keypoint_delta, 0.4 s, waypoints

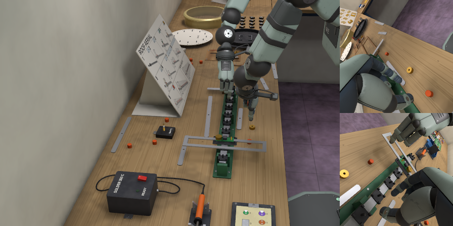R 173 716 1328, 0 100 1, -8 1 -100, 13, tips 12 21 104, 12 58 105, 5 37 62, -9 34 55. L 229 717 1183, 0 100 0, -30 0 -95, 13, tips 13 -21 104, 13 -58 105, 5 -36 62, -8 -34 55. Base. Camera 1638, -2 51 86, 100 5 0

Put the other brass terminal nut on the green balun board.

R499501500501499505500499497t500500500i500500500m500500500r500500500 L499500500499501497501501505t500500500i500500500m500500499r500500500 B503395558
